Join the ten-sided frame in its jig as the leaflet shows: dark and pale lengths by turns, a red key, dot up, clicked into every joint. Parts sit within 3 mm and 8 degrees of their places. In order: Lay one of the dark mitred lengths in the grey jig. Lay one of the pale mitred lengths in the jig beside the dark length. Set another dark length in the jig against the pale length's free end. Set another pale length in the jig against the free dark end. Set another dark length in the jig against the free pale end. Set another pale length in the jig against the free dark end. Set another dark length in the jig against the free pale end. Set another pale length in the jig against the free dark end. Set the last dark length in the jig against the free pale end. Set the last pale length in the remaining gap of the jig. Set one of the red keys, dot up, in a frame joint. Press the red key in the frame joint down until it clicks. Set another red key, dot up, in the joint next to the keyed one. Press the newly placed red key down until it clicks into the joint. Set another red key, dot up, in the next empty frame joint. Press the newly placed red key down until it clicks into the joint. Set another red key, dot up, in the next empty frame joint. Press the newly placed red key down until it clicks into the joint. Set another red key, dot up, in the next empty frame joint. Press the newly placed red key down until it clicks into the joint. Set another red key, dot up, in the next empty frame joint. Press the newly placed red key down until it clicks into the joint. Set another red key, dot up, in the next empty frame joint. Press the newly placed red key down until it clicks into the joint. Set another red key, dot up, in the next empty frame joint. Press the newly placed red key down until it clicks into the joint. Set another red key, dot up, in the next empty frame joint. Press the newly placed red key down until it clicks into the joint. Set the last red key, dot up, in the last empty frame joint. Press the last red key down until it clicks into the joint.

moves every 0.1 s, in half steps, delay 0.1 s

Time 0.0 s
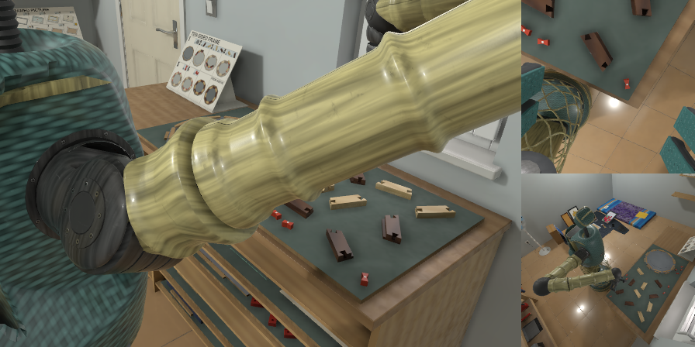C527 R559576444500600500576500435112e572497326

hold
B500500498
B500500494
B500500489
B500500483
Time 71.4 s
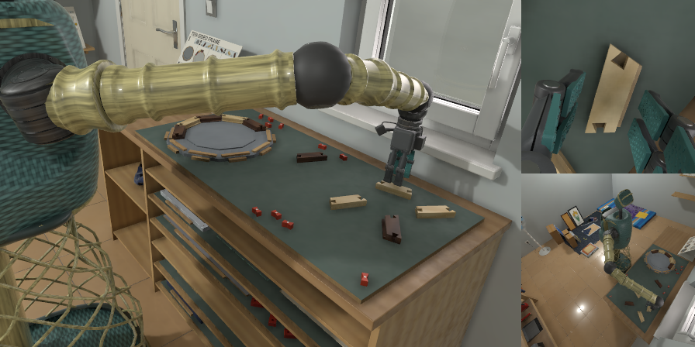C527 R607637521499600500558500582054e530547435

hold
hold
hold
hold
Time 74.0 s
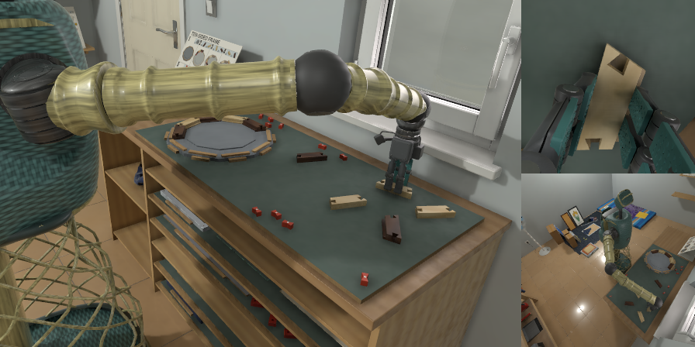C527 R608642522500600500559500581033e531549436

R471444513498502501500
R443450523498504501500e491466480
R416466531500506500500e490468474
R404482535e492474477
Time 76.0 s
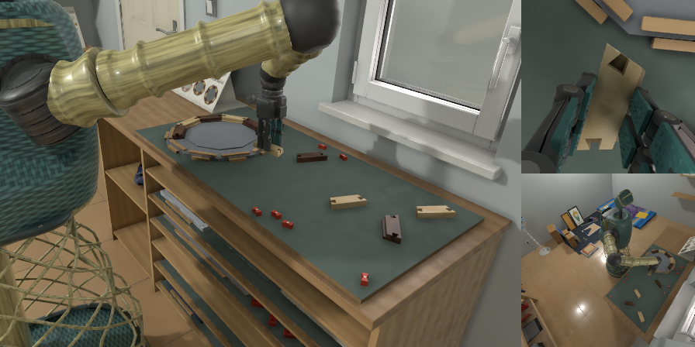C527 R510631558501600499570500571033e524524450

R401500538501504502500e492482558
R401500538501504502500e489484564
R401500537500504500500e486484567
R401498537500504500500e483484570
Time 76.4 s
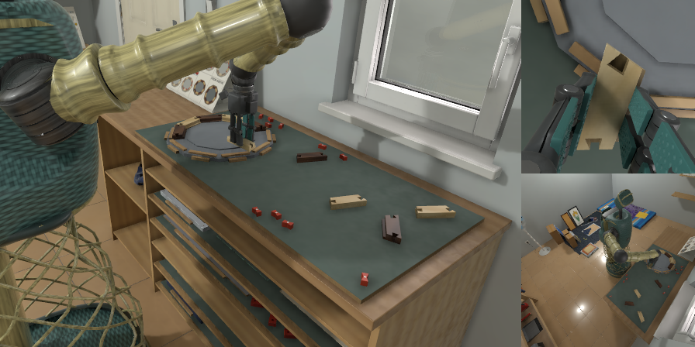C527 R488631566500600500573500569033e522519464

R401498537501504502500e480484573
R401500537501504502500e478486574
R401500537501504502500e475488577
R401498537500504500500e471488579
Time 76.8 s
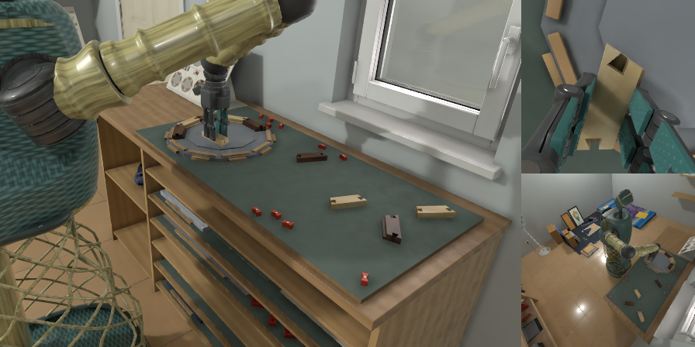C527 R466631574500600500575500567033e516516481

R403500538500504500500e468490580
R412504534501504502500e469494573
R427508527501504502500e473498561
R453516517501504502500e484504542
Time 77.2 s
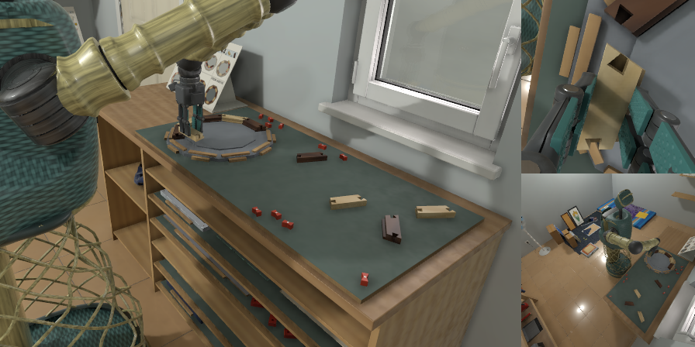C527 R447632581500600499577500564033e509514498

R477522508500504500500e494510525
R494514502e500508511
hold
R500498500
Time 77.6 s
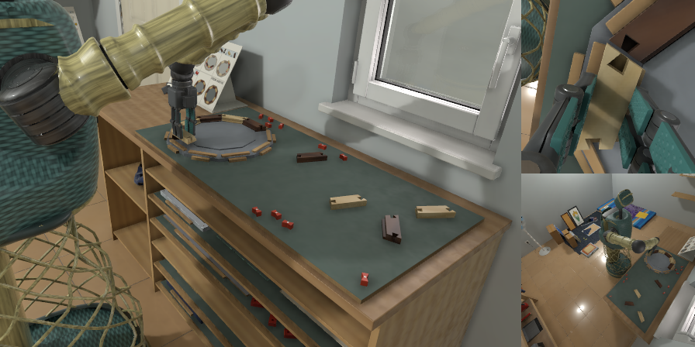C527 R445635582500600499578500563033e508516501

hold
R500502500
R500510500
R499518503
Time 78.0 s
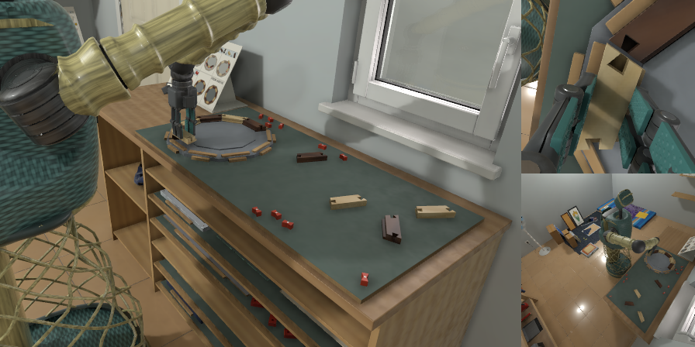C527 R445636582500600499578500563033e508516502

R501522504
R501522504
R498518501
R497514499
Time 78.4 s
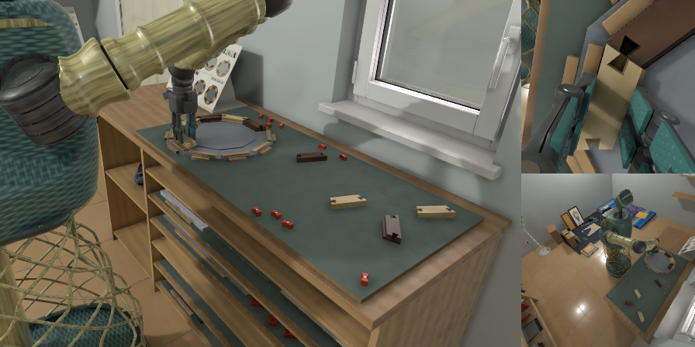C527 R445641583500600499578500563033e508518504

hold
hold
R498502501500500500521
hold
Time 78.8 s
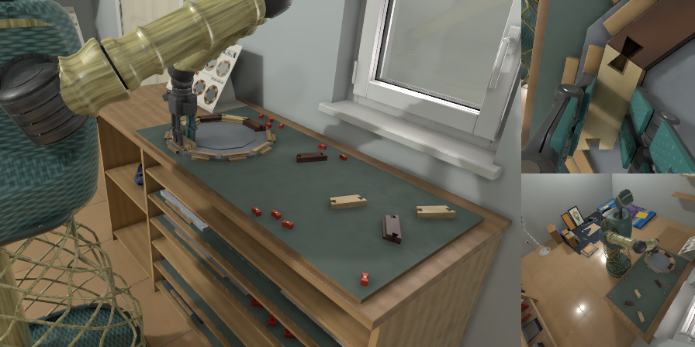C527 R444641583500600499578500563035e508518505

hold
hold
R500498500
R500488500e507498489
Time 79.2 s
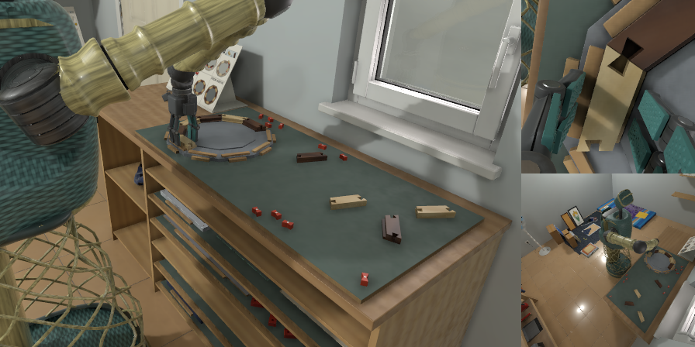C527 R444642583500600499578500563054e508518505

R501476497
R515462488500506500500
R533458475500512500500
R559468457500514500500e527482422
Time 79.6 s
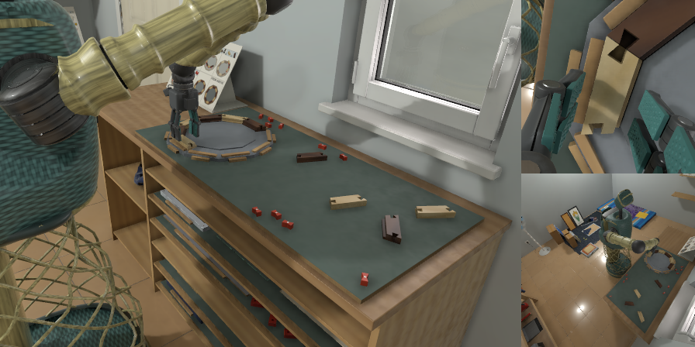C527 R448634580500600500580500559054e509514498

R579486441500514500500e536496406
R587498434500514500500e536500400
R587500434500514500500e529500400
R587500434500514500500e525502399
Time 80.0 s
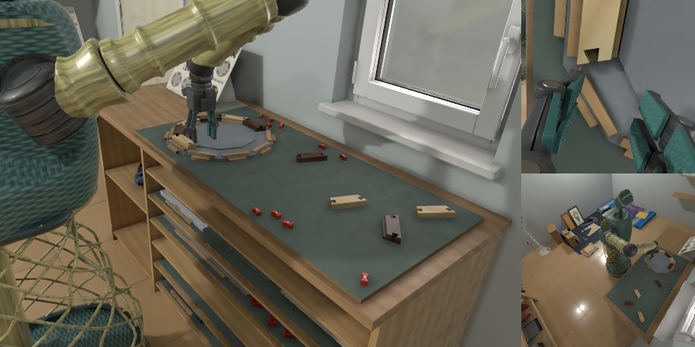C527 R466633567500600500586500550054e517514476

R587500434499514498500e521504401
R588500433497514499500e517506400
R588500433498514501500e513508402
R587498434500514500500e508510401
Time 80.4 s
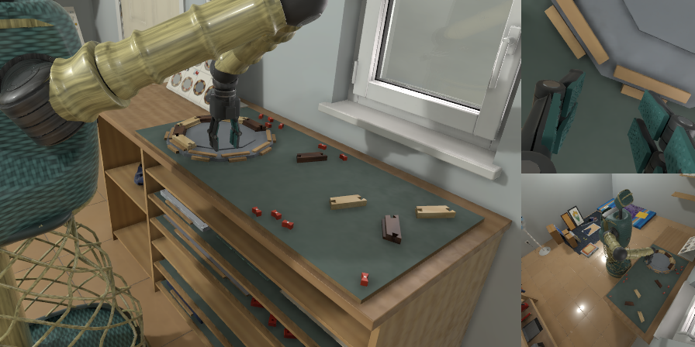C527 R485633552499600500591501541054e521515453

R587498434499514498500e503510405
R587500434497514499500e501514410
R587500436497514499500e499514415
R587500436499514498500e496516414
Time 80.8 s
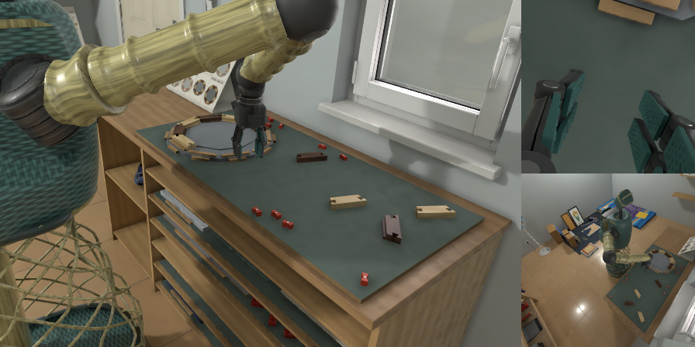C527 R504633538499600500595501531054e521519433

R587500434499514498500e493518417
R587500434499514498500e491518422
R587500436499514498500e489518429
R585498437497514499500e488518434
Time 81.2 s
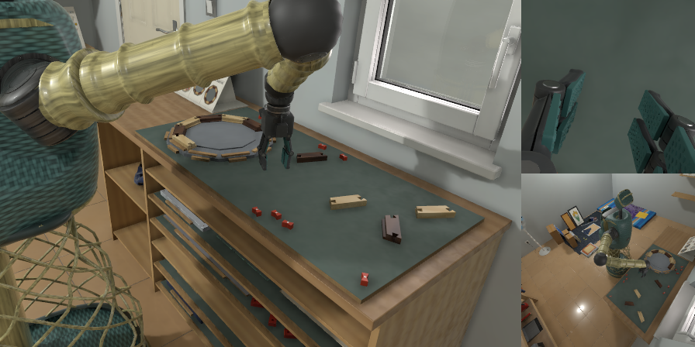C527 R523633523500600501598500521054e519523415

R585498437497514499500e488520438
R587500436499514498500e487520441
R587500434500514500500e486520445
R587498434500514500500e486518452
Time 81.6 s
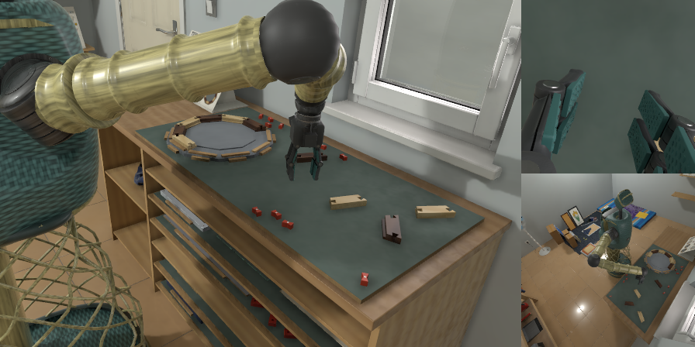C527 R542633509499600500599501510054e517528401

R585498437499514498500e489518459
R585500437497514499500e491518465
R585500437497514499500e492516471
R587500434499514498500e492518471
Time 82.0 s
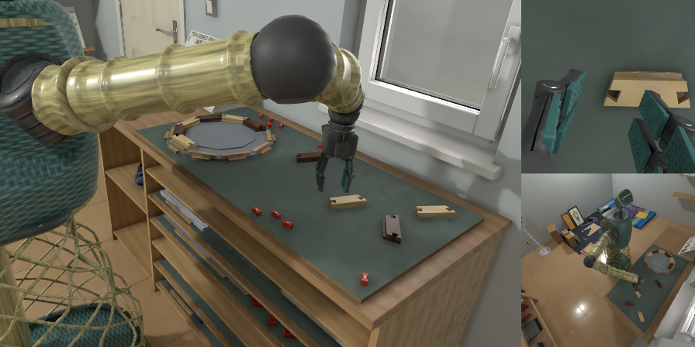C527 R559633496499600500600501501054e515531394

R587498434499514498500e493518475
R587500436499514498500e496514484
R584500439499514498500e499512492
R577502442499514498500e500510496
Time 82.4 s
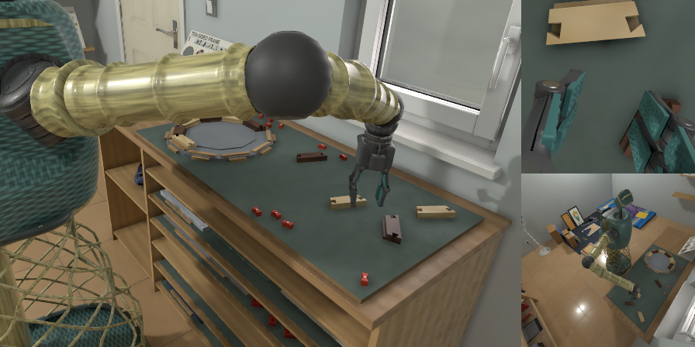C527 R581633480499600501599501489054e513536389

R566508448499514498500e504514499
R547516466497512499500
R527522480497510499500
R511514494499506498500
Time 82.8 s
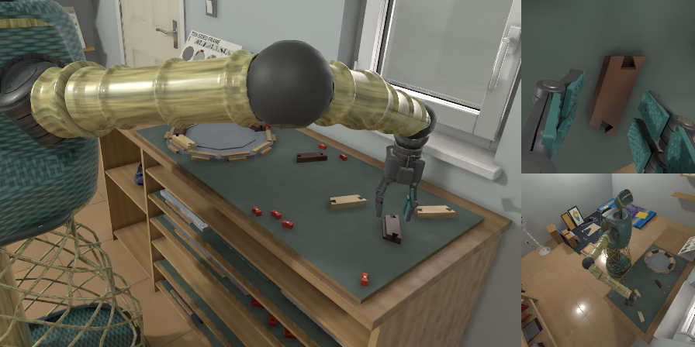C527 R591636472499600500598501481054e514538389

hold
hold
hold
R499500503
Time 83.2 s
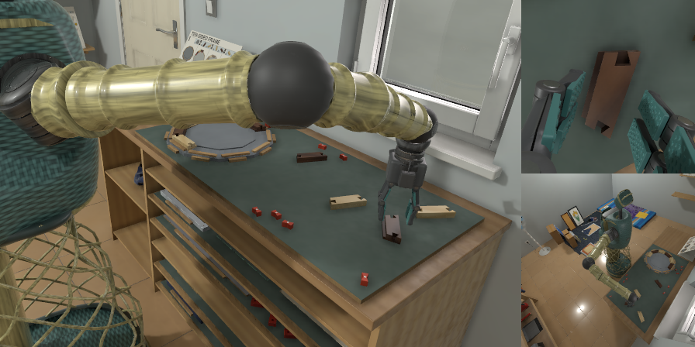C527 R592637472500600500598500479054e514538389

hold
R501506502
R501520502
R501532502
R500532500
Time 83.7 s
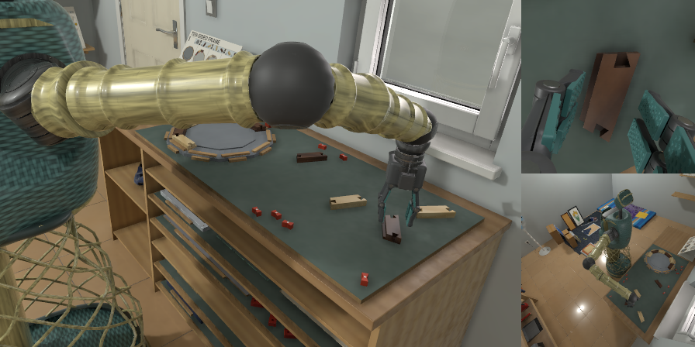C527 R592640472500600500598500479054e515539391

R498522501
R498510501
hold
hold
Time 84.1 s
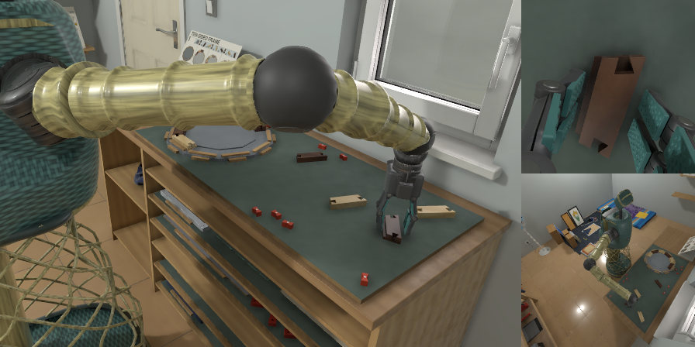C527 R592644472500600500598500479054e516540391

R498498501500500500460
R498498501500500500460
R498498501500500500460
R498498501500500500462
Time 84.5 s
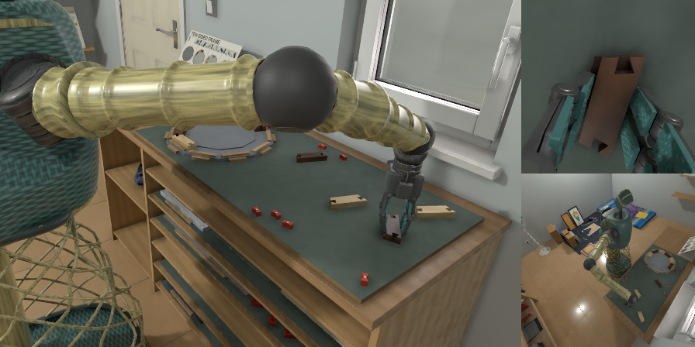C527 R592644472500600500598500479033e516540391

hold
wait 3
R500488500
R499474503e495496493
R489454510499512498500e492488490
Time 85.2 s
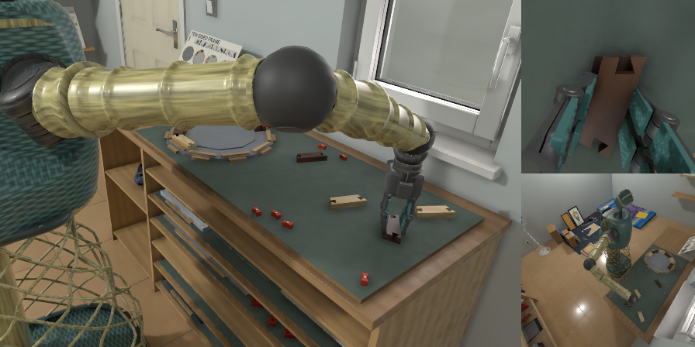C527 R592643472500600500598501479033e515540391

R475444520499524498500e488476490
R449448540500528500500e490474495
R424466560501528502500
R412484568499528503500
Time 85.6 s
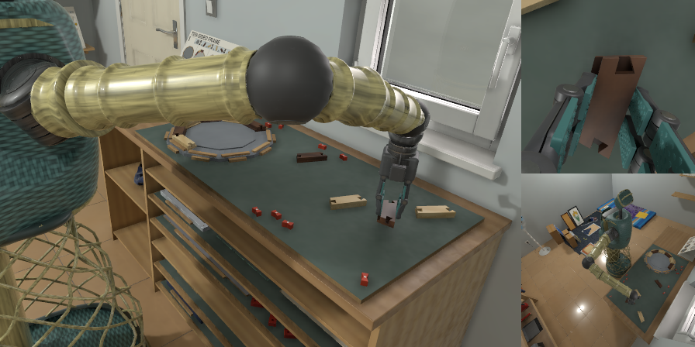C527 R584633478501600500593500463033e513534389

R410494567499530503500e499474515
R408498570500530500500e503480520
R408498570502530499500e505478526
R408498570501528502500e507472536
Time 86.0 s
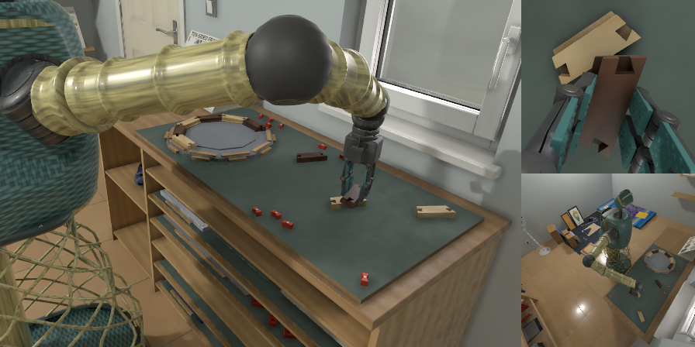C527 R567632491501600499584499445033e513530392

R407500572501528502500e510472543
R408500574501528502500e510470550
R409498572501528502500e509470554
R409498572501530502500e509470559
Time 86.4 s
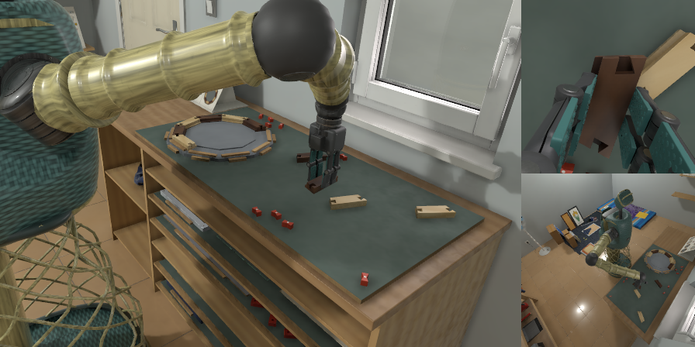C527 R545632508500600499568499427033e516522405

R409498572502530499500e509468565
R408500570500528500500e508468569
R408500570501528502500e507468576
R409500572501528502500e504468581
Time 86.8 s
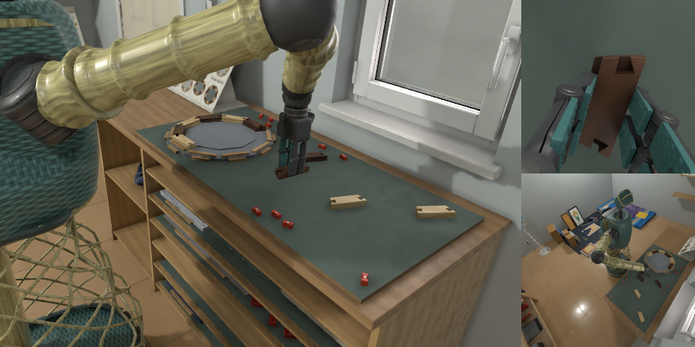C527 R525632523501600499550499414033e517515421

R411498571503528501500e499468585
R410500569503530501500e496470589
R408498570501530502500e494472594
R409498572501528502500e491472597
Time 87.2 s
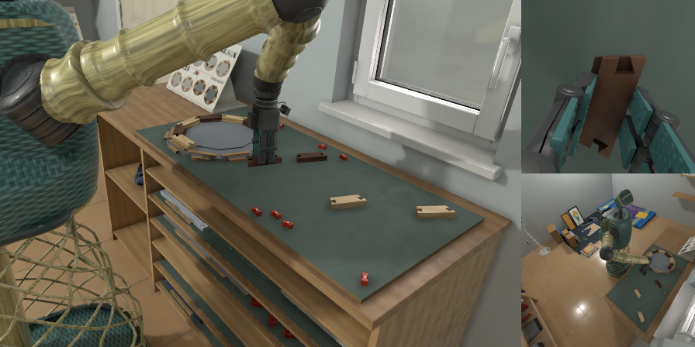C527 R506631538500600500530500405033e516507441

R409500572500528500500e486474601
R409500572502528499500e480474603
R410500569503528501500e476476603
R410498569501530502500e471476602
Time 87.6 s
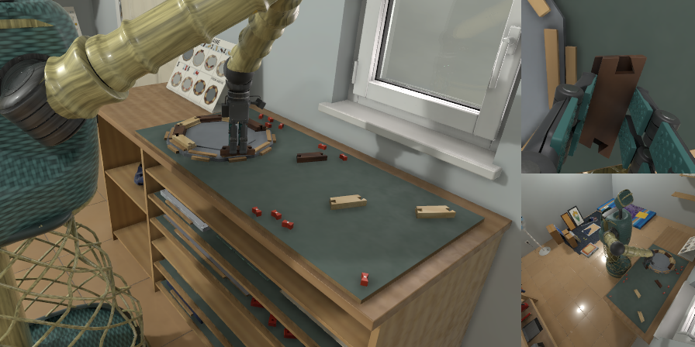C527 R488632551501600499511499401033e514503458

R412498568501530502500e467480602
R423502562503528501500e464484592
R436508551502528499500e469488578
R460516532500526500500e478498557
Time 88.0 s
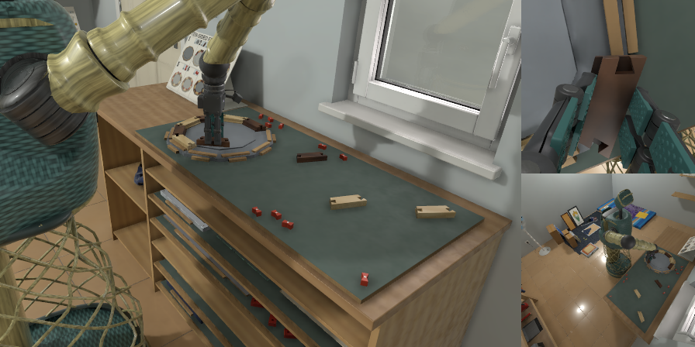C527 R468632566500600500487500401033e505497484

R482520515501520502500
R495514504503512501500
R498504501
R500498500500500500500
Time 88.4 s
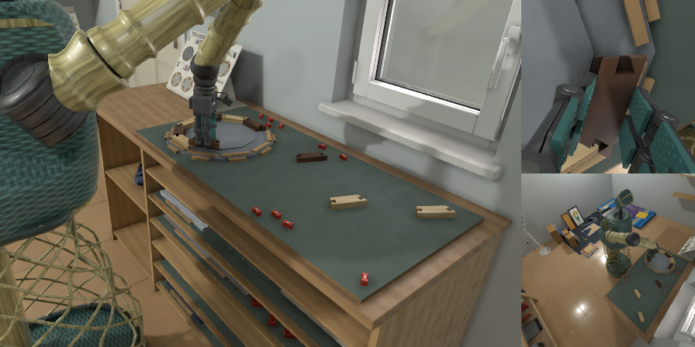C527 R464636569500600500474500403033e503497489

hold
hold
R500500500
hold
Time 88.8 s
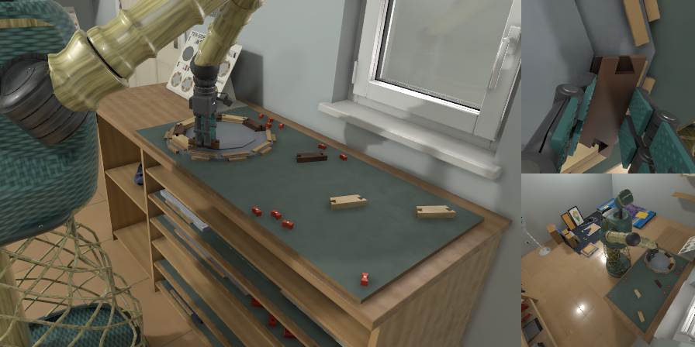C527 R464635570500600500474500403033e503497489

R500504500
R500512500
R498520501
R497524503
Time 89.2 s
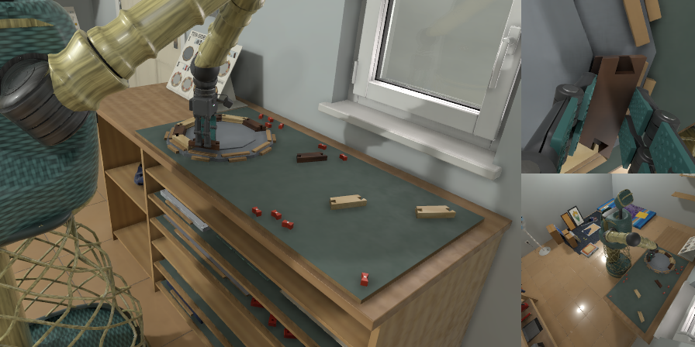C527 R464638570500600500474500403033e503498491

R497522503
R498516501e503510509
R499508498e503508503
Re501504502
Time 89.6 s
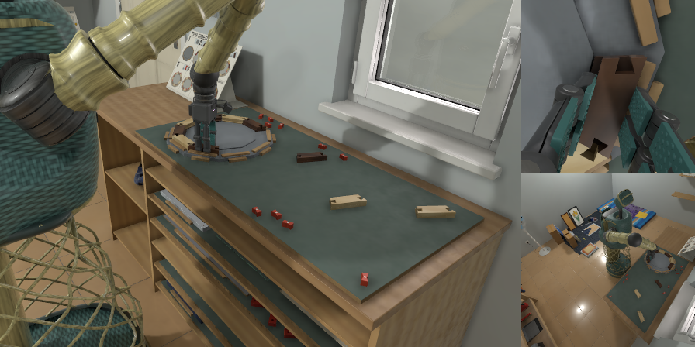C527 R464642570500600500474500403033e503500493

hold
hold
R499500498500500500521
hold
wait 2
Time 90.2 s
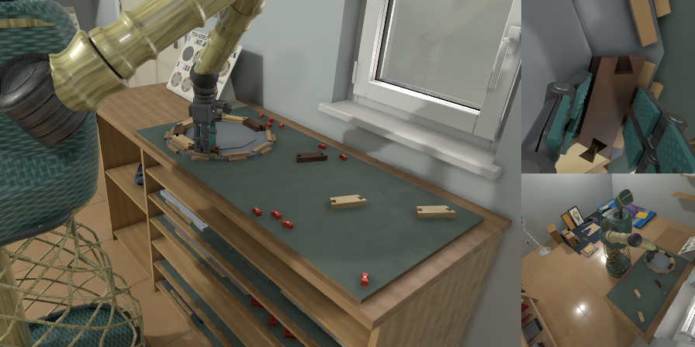C527 R464642570500600500474500403055e503500493

R499494503
R498482501
R509470495500496500500
R524458485500492500500e512488451
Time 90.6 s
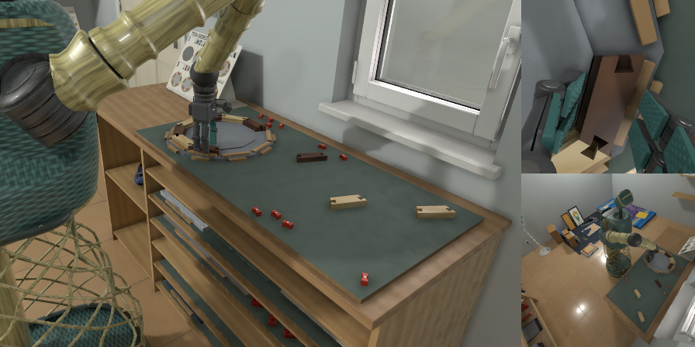C527 R464639570500600500474500403054e503498490

R548464468500490500500e524496427
R574480452500488500500e531506412
R587492442498486501500e534514407
R592498438498488501500e533518405
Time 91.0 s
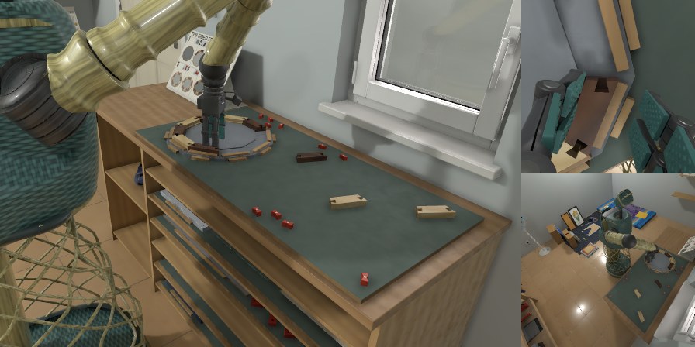C527 R474633563500600501481501402054e507498477

R592500438499488498500e529520406
R592502438499488498500e524522408
R591500439499488498500e518522410
R592500438499488498500e514522412
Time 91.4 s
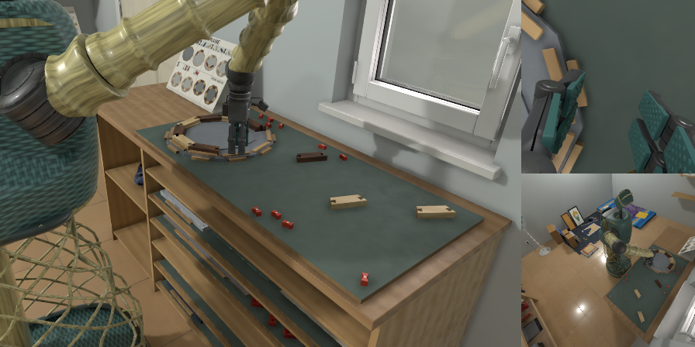C527 R496633548499600500492500400054e515504451

R592500438499488498500e511524415
R591500441498488501500e509526420
R591500441498488501500e507526425
R591500441499488498500e503526428
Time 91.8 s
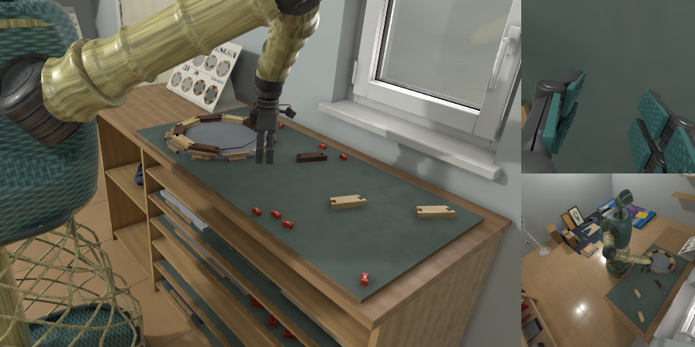C527 R517633535499600500501500400054e517510432

R592500438499488498500e500526432
R591500439499488498500e500526436
R591500441499488498500e500526442
R592498443499488498500e498526449
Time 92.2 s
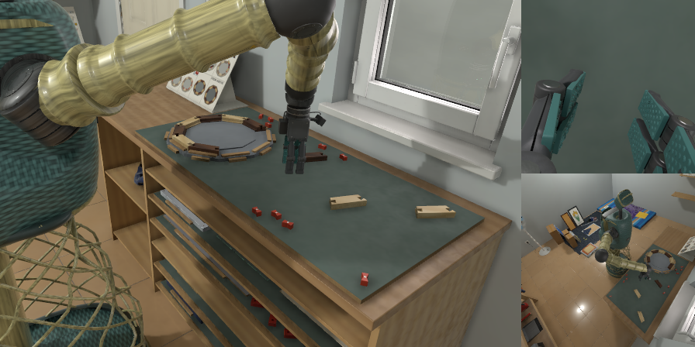C527 R534633523499600500509500400054e517515421

R591500441499488498500e498528454
R591500441499488498500e497526458
R586502443497488499500e500526466
R577506448499488498500
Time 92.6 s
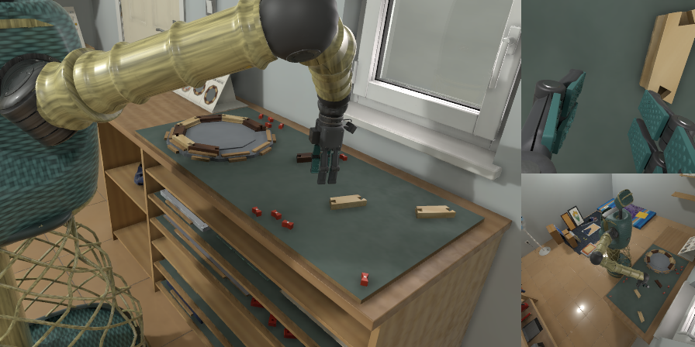C527 R557633509499600500520500402054e517523408

R560512461499488498500
R538520475499490498500
R518518491499494498500
R505510496
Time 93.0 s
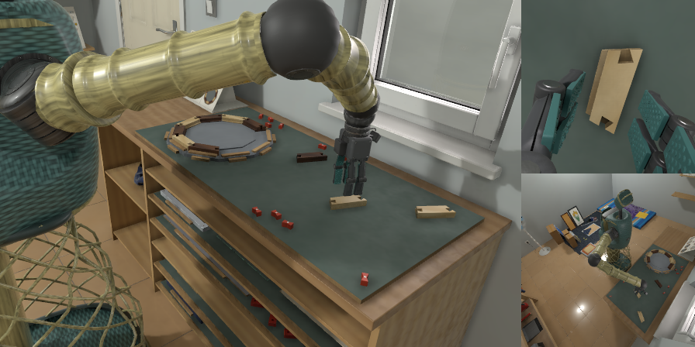C527 R568637501500600500528500404054e518526406

hold
R498498501
R500498504
R500506504
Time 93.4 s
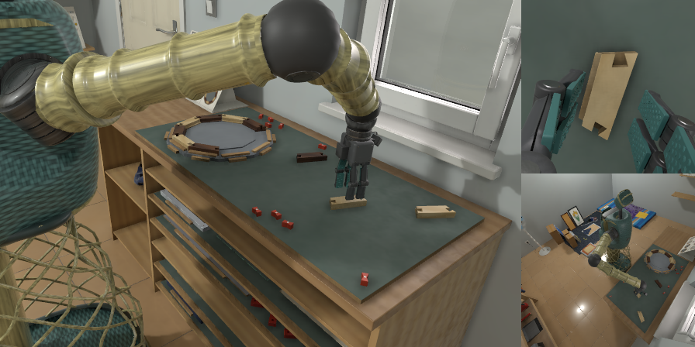C527 R569637501500600500528500404054e518526406

R497520503
R496528501e508518504
R496530501
R498524501
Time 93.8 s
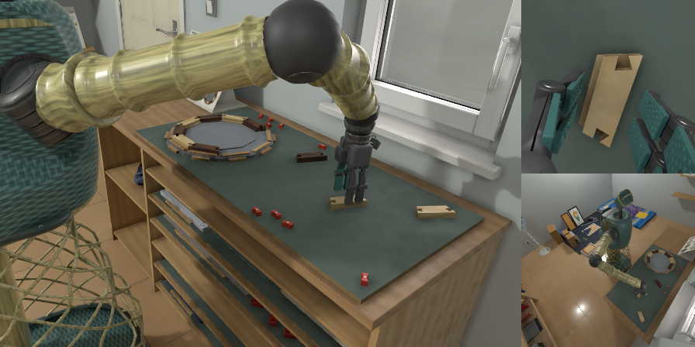C527 R569642501500600500528500404054e519529407

R498510501
hold
R498498501500500500460
R500500500500500500460
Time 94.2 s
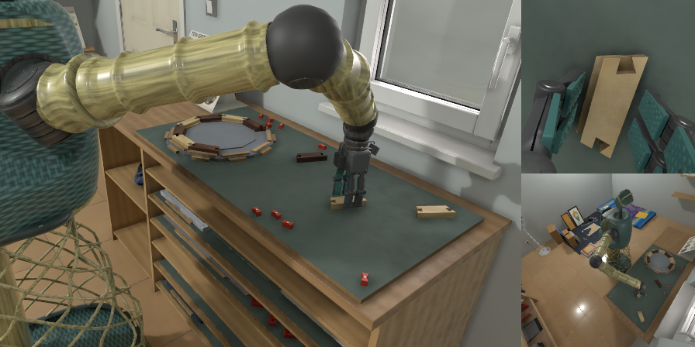C527 R568644501500600500528500404054e519529407

R500500500500500500460
R498500501500500500467
hold
hold
R500488500
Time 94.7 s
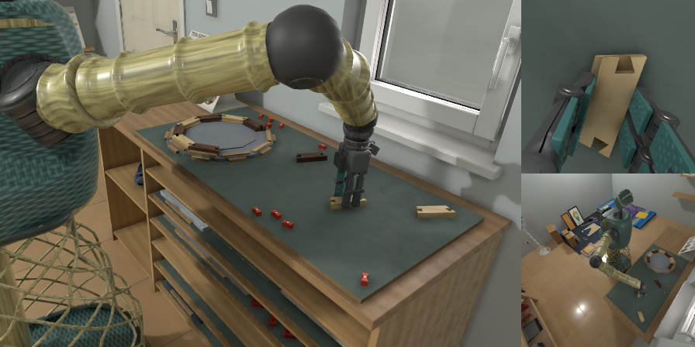C527 R568644501500600500528500404033e519529407

R499474503
R489454510500498500500
R476444522e490476497
R453450541e493474511
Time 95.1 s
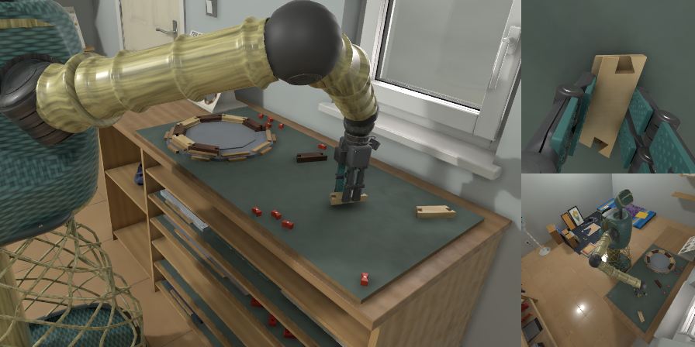C527 R568639502500600500529500404033e518527407

R432466557498498501500e498470529
R420484568e503472542
R418492573501498502500e505476549
R416498572e505478554
